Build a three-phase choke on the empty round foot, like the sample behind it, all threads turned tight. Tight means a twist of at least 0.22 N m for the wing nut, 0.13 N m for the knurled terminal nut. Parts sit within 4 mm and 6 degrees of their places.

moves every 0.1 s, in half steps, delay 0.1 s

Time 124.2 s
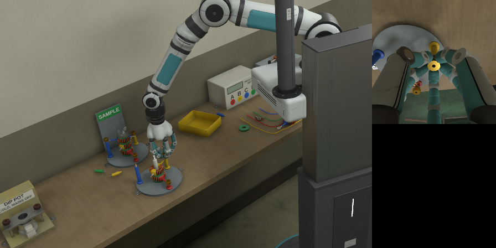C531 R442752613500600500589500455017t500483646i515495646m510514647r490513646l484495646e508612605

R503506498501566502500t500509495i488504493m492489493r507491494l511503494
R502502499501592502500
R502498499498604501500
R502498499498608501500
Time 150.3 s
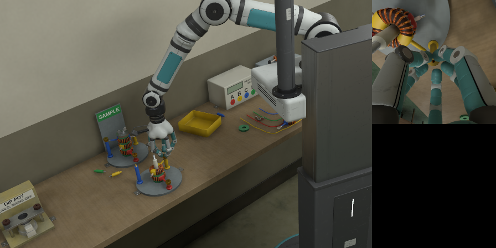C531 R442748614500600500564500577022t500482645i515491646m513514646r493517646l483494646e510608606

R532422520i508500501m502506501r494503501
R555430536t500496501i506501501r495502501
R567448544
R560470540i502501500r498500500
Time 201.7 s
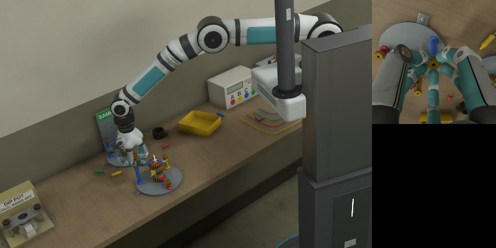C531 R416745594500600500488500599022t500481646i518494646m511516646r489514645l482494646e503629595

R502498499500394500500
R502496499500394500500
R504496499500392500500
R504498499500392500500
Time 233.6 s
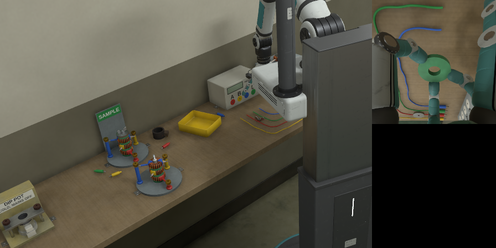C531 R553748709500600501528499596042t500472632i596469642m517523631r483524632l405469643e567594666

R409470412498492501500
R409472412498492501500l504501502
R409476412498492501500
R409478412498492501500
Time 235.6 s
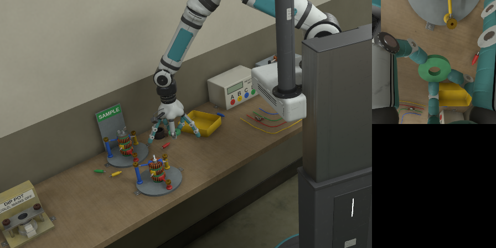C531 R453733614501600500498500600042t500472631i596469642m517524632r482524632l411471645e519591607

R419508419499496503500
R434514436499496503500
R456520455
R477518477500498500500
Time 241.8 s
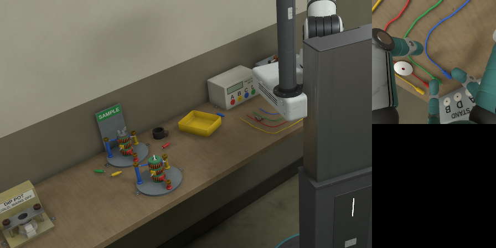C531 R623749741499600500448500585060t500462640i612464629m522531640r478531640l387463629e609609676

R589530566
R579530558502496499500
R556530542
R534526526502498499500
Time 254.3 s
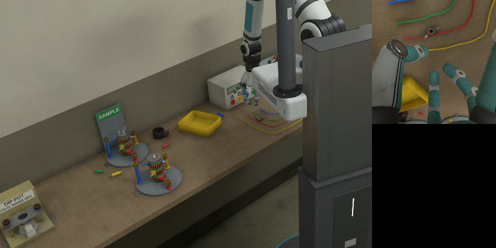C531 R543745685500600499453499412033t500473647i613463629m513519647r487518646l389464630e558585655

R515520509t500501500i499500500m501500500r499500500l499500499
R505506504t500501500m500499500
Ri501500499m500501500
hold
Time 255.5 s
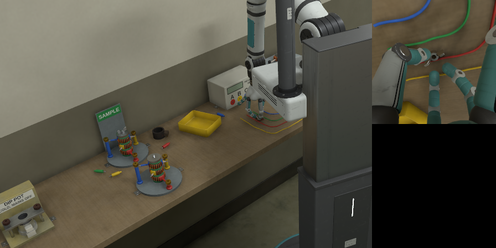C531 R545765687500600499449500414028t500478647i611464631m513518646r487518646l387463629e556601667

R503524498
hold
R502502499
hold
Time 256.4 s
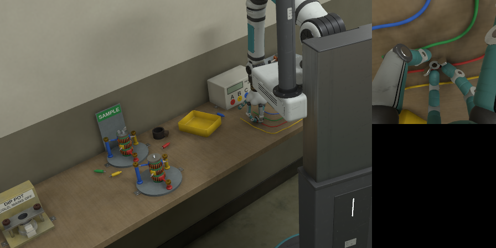C531 R545769687500600500448500414023t500481646i611464631m511515646r488516646l387464629e555607669

Rt500504500m497496500r503496500
Rt500504500
Rt500504500m497496500r503496500
Rt500499500m500501500r503496500
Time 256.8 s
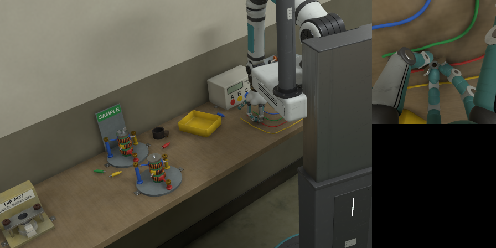C531 R545769687500600500448500414015t500485647i611464631m509512647r491513647l387464629e555607669

Rt500502499m499498499r501498499l501500501
Rt500506496i499500500m497496497r502497497l504501504
Rt500509495i496501504m496494496r503496496l506502505
Rt500508496i493502505r503496497l506502505
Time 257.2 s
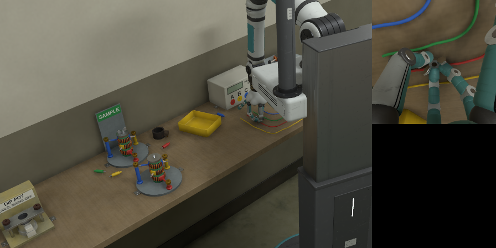C531 R545769687500600500449500414013t500485646i609465633m508512646r492511646l389464631e555607669

Rt500507497i494502505m497495497l506502505
Ri494502505l506502505
Ri494502504l506502505
Ri496501503l506502504
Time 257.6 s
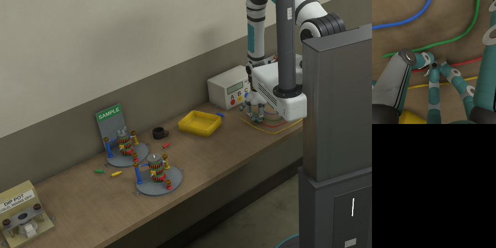C531 R545769687500600500448500414013t500486646i602467638m508512646r492512646l396467637e555607669

Ri497501502m497494497l505502504
Ri497501502
R502492496i499500500l504501502
R502478496i499500500l500499499
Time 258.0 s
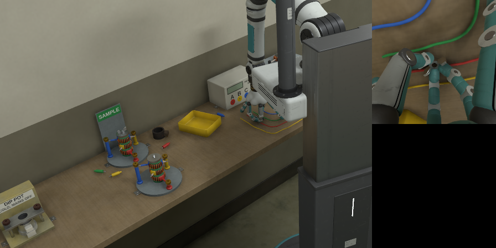C531 R545769687500600500448500414013t500486646i597468641m508512646r492512646l401468641e555606669

R495456492i499501501
R481436482i496501502
R460426464
R435426445i499500500l495499497
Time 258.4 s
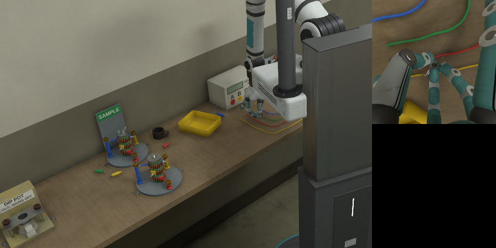C531 R542759684500600500448500414013t500486646i595469643m509512646r492512646l406469643e553595661

R419432431i498501501
R412442424
R409450423
R406456423i498501501
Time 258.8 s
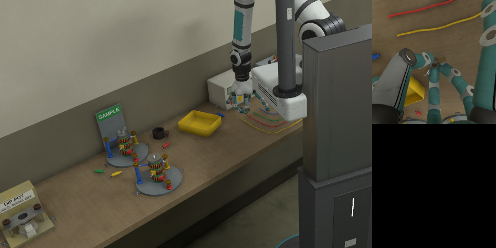C531 R527747672500600501449500414013t500486646i593470644m509512646r492512646l402468641e546586649

R404462419498502501500
R403466418
R401468419i498501501
R401472419
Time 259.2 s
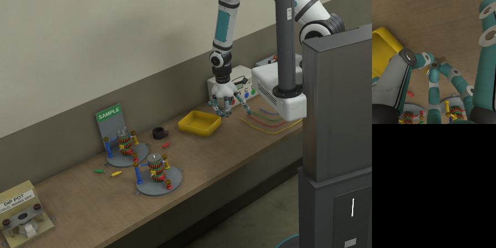C531 R503737652500600500448500415013t500486646i591470644m509512646r492512646l401468641e536581629

R401474419
R403476418
R403480418500502500500
R401482419
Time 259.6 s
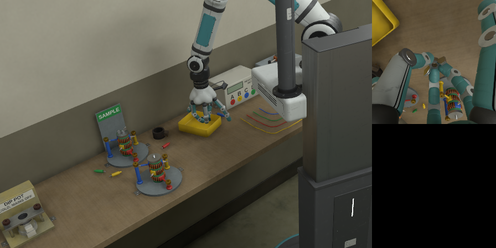C531 R481732635500600500448501415013t500486646i590471645m509512646r492512646l401468641e529582616

R400484417
R400486417
R403490418
R403494418
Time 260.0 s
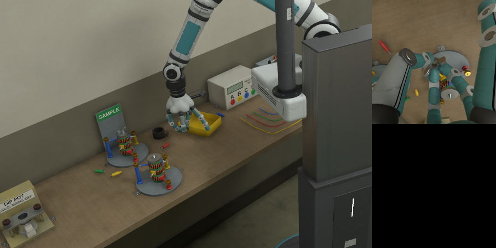C531 R462730619501600501447501415013t500486646i590471645m509512646r492512646l401468641e523586608

R405500421
R411506427
R430514441
R455520460499502503500
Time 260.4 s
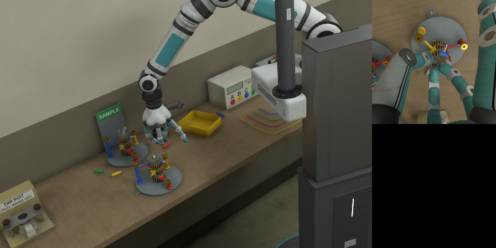C531 R439730600501600501447501415013t500486646i590471645m509512646r492512646l401468641e513599597

R477518479
R493508493498500501500
hold
Ri499500500m497494497r502495498
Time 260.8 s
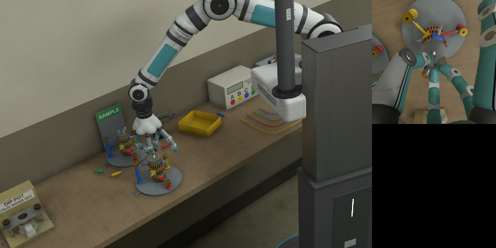C531 R434734596501600500446501416013t500486646i590471645m509512646r492512646l401468641e511603596

hold
R501504502
R501516502
R501520502
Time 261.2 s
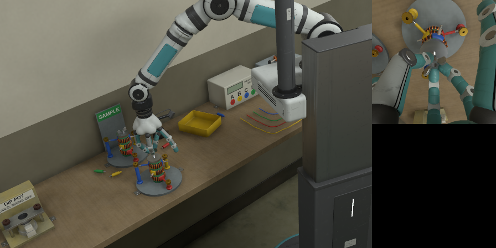C531 R434734596500600500446500416013t500486646i589471645m509512646r492511646l401468641e511604596

R503516501
R503508501
hold
hold
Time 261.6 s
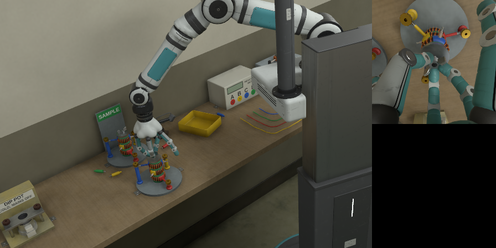C531 R434738596500600500446500416013t500486646i589471645m509512646r492511646l401468641e510606596

hold
R502502499500504500500
R503506498500510500500
R503506498500520500500
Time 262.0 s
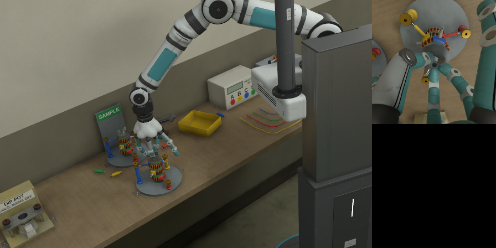C531 R434738596500600500445500417013t500486646i589471645m509512646r492511646l401468641e510607596

R503502501501534502500
R503500501501562502500
R503500501500590500500
R502500499498602501500
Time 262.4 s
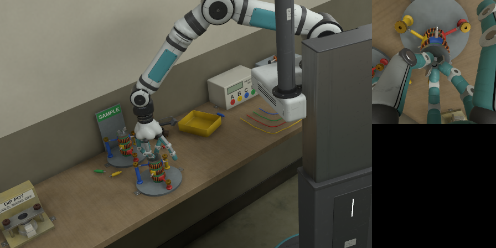C531 R434739596500600501419500442012t500486646i589471645m510510646r492512646l401468641e510607596

R502500499498604501500t501507496m495497497
R502500499500604500500
R502500499500604500500
R502500499500598500500
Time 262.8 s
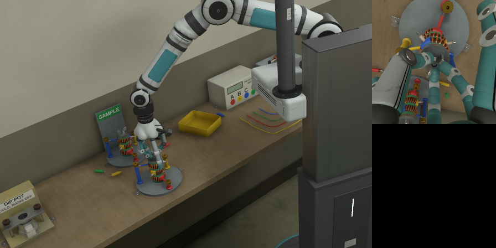C531 R434739596500600500401500516012t500486646i589471645m509510646r492511646l401468641e510607596

R502498499500590500500
R502498499500568500500
R502500499499534503500
hold
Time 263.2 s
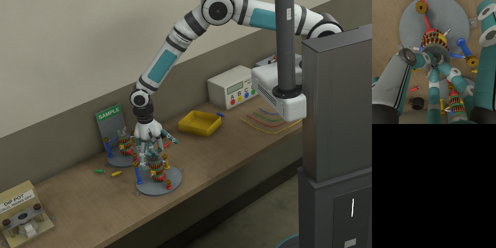C531 R434739596500600500426500567012t500486646i589471645m509510646r492511646l401468641e510607596

R502498499500500500500
Rt501507496m495498498r502495497
hold
R500498500500494500500t501504498m497499499r501497498
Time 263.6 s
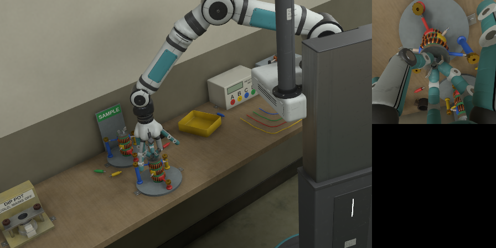C531 R434739596500600500426500568012t500486646i589471645m509511646r492512646l401468641e510607596

R496496501500482500500t500501500m500499500r501500500
R490492499500472500500t500499500m501500500r500501500
R483490497499468503500
R478490493499466503500t500500499m502501500
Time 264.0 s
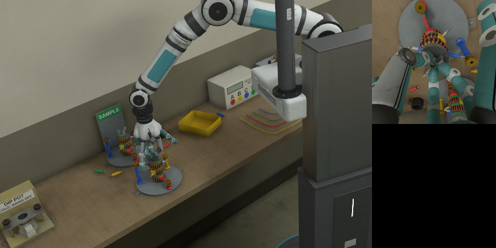C531 R433739596500600500417500556015t500483648i589471645m509511646r491512646l401468641e509608596

R477490491500466500500m502502500r499502500
R475492490500468500500t500500498m503504500r497504500
R471496493500468500500t500496497i511496494m505508500r495507500l494498495
R469496501501468502500t500492497i516495491m506510500r493509500l495498496
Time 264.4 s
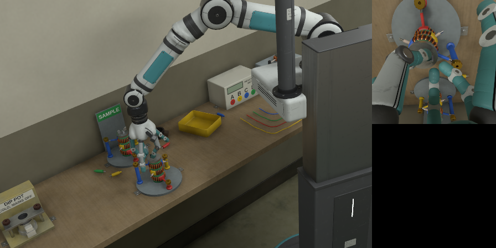C531 R429738594500600500407500538020t500479648i589471645m511512646r490514646l401468641e508611595

R471496514501466502500t500493498i518494489m505508501l490497492
R479496526500466500500t500495498i512496491m503505501l490497492
R498498533500468500500t500500498i509497493l492498494
R516498532498468501500t500502498
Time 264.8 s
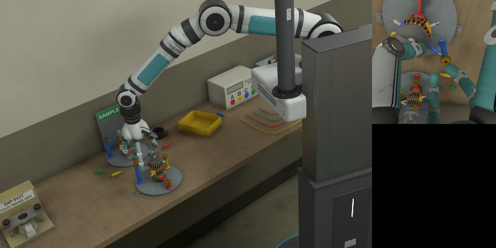C531 R423738596500600500401500514042t500467646i607465635m516522646r484522646l394466636e506616596

R534498523500468500500t500503499i504499497m500501500l496498496
R545500506500466500500t500501501
R545500485500466500500
R537500466500468500500t500497503
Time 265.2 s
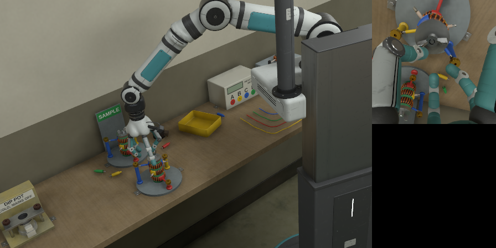C531 R427737600500600500401500490039t500473643i612464630m517523646r483523646l389464631e508611598

R521500452500468500500t500497503i501499498l499500499
R503498450500468500500t500497503
R485498455500468500500i502499497
R470498469500470500500
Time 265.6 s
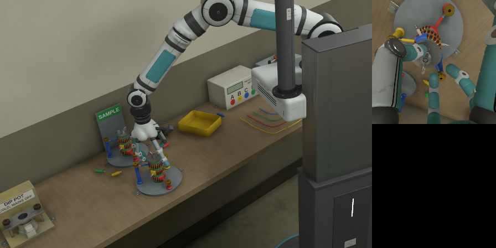C531 R432738592500600500406500466042t500469647i610464632m517523646r483523646l387463629e509608594

R465498490500470500500t500503499i504499496
R468498506500468500500t500505499
R478498524501468502500
R494498535499468503500t500505498
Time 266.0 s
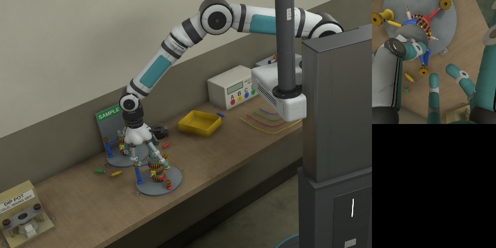C531 R425738588501600500418501442042t500469648i609464632m517523646r483523646l387463629e507615593

R515498538498468501500t500503499
R534500530500468500500
R546500515500468500500t500497501
R550500496500468500500t500495501
